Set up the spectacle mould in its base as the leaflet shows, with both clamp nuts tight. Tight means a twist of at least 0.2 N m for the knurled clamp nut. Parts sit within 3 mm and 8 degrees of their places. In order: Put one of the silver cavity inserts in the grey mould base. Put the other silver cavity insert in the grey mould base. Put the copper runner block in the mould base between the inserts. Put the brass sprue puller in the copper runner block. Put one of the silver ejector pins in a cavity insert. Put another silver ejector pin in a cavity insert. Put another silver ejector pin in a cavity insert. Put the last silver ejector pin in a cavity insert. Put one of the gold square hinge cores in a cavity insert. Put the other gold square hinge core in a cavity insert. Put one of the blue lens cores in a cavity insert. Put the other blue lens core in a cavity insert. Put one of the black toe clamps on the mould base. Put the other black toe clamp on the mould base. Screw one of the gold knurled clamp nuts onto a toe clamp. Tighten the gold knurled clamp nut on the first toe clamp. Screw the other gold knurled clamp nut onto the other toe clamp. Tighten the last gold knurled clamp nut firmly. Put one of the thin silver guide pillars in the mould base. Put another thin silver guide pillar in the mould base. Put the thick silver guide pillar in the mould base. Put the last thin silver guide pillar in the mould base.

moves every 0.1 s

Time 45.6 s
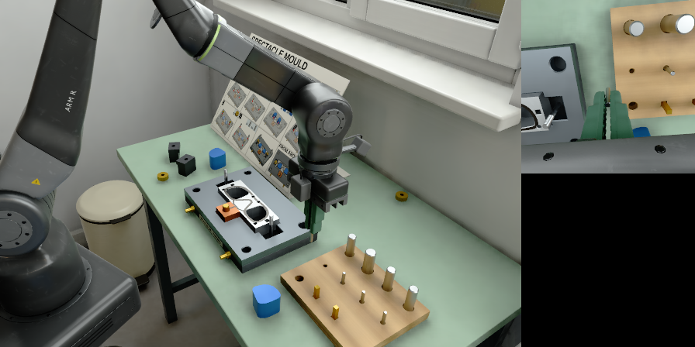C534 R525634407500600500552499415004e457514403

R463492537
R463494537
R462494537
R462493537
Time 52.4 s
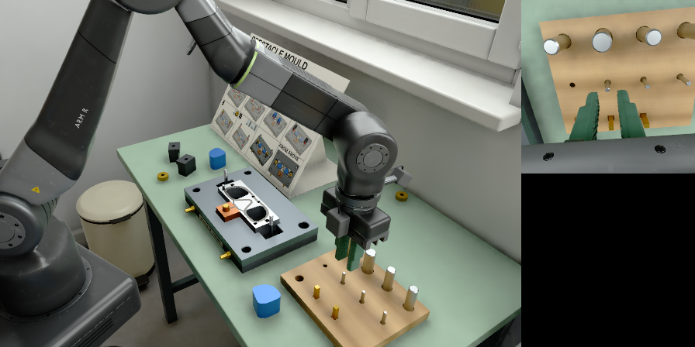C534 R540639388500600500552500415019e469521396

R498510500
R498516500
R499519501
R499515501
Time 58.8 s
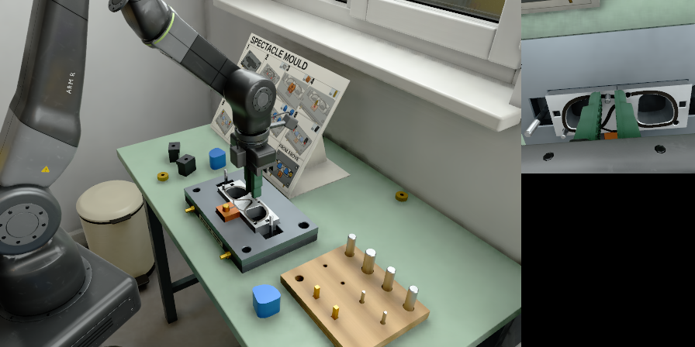C534 R499641443501600501552500415013e443512419

R507469488500500500506
R518478474
R527490462
R531497456
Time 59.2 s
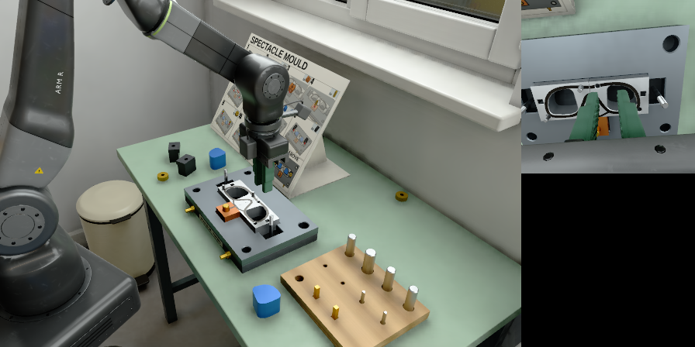C534 R506632433501600501552501415019e442509412

R531498455499500500500
R532498455
R532498455
R531498455
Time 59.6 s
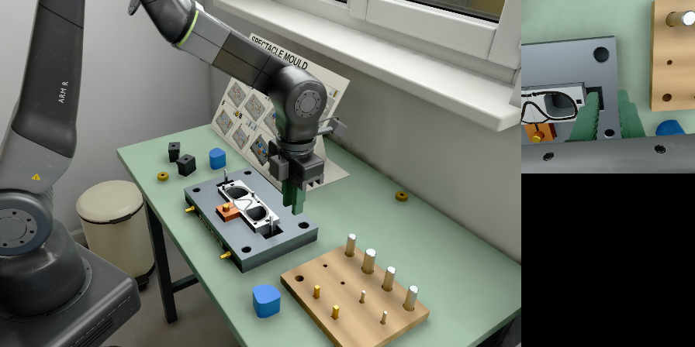C534 R518632417500600501552501415019e451511405

R531498455
R531497455
R531497456
R531498456499500500500
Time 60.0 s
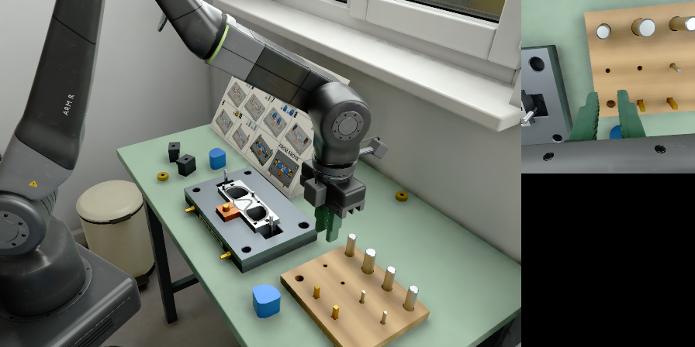C534 R534631395500600501552501415019e460515398

R530499457
R527506461
R522514468
R512518482
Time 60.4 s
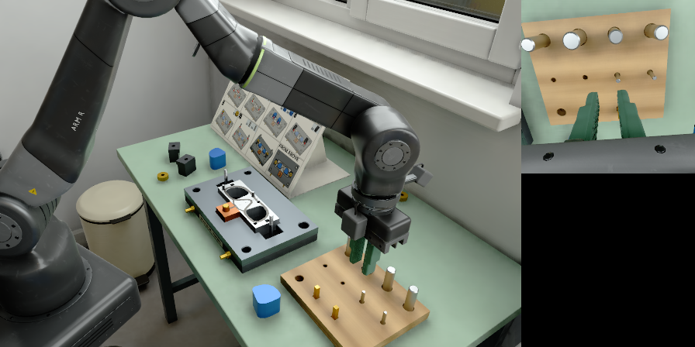C534 R544633380500600501552501415019e470522391

R504517494
R499510500
hold
hold
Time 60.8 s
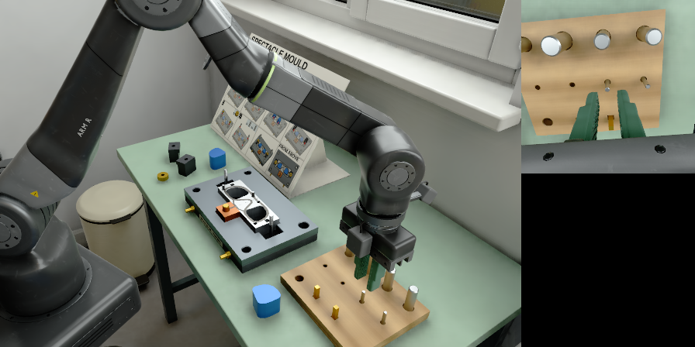C534 R546639377500600500552500415019e473524390

hold
R499504501
R499510501
R499517500
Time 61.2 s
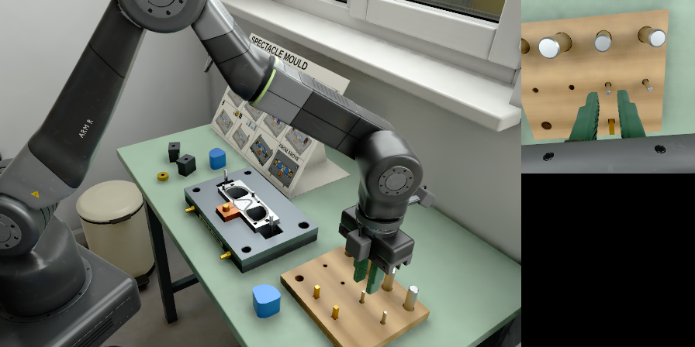C534 R546641377500600500552500415019e474525391

R499519500
R499515500
R499508500
hold
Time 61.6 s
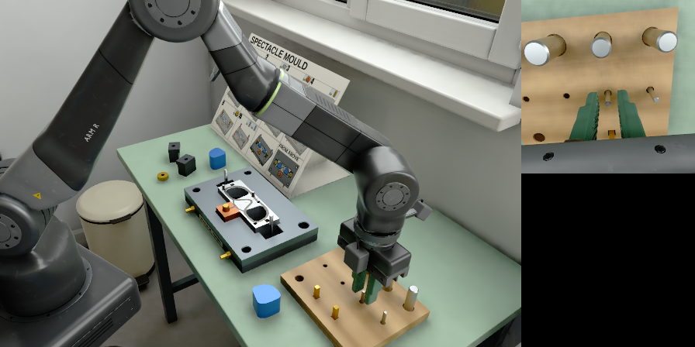C534 R547647377500600500552500415019e477528391

R499500500
R499499500500500500480
hold
hold
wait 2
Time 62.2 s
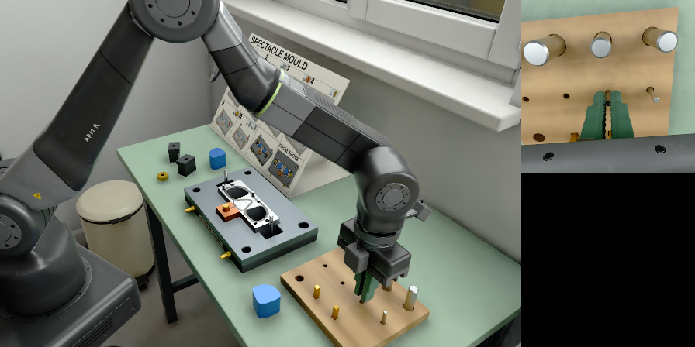C534 R547647377500600500552500415005e478528391

hold
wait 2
R499492500
R499484500
R498474502
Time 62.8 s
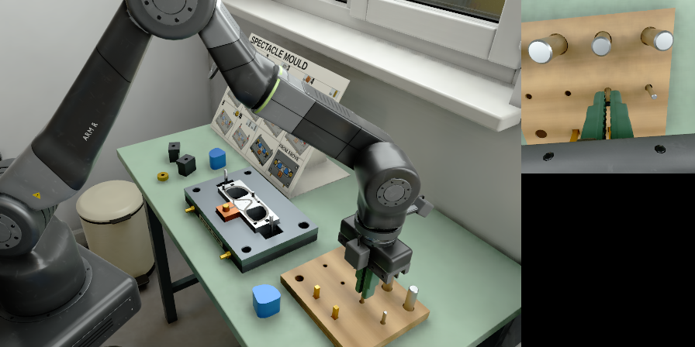C534 R547645377500600500552500415004e476527391

R495468506
R484474519
R473484533
R468490541
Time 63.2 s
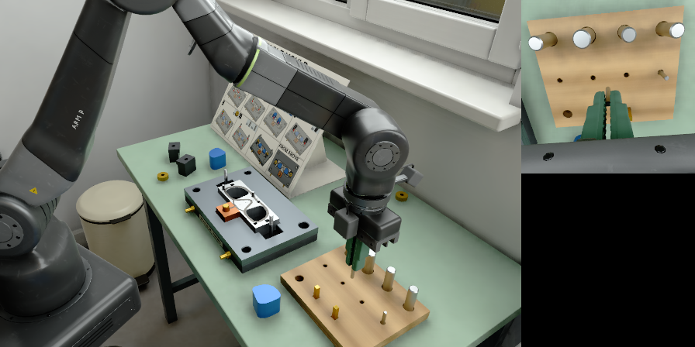C534 R542635382500600500552500415004e467519394

R467492542
R466493542
R467493542
R467493542
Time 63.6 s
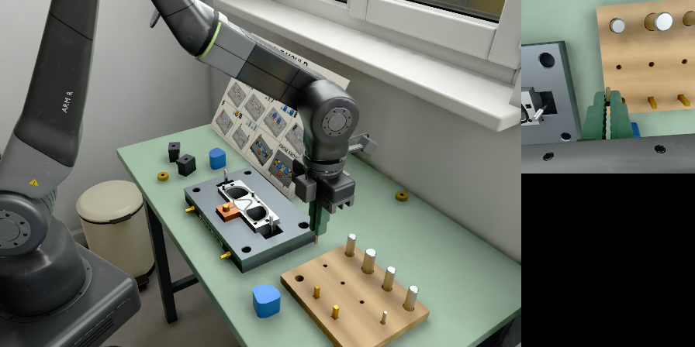C534 R528632401500600500552500415004e455513401

R467494542
R467494542
R466493542
R466493542
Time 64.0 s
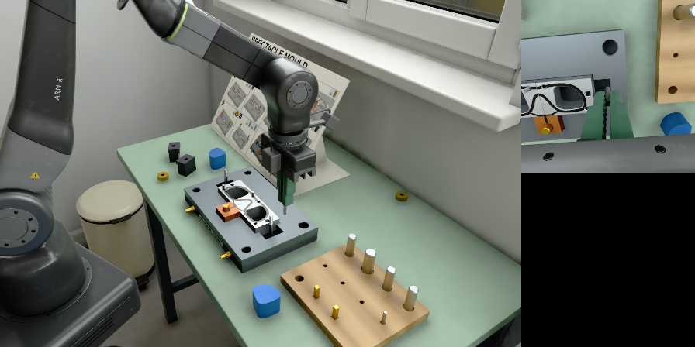C534 R513629421500600500552500415004e445509407

R467495540
R472504535
R478513528
R488518516
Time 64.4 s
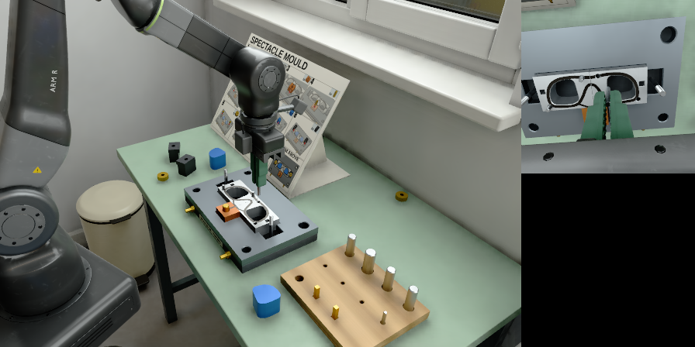C534 R502629435500600500552499415004e439508412

R495517505
R499510500
hold
hold
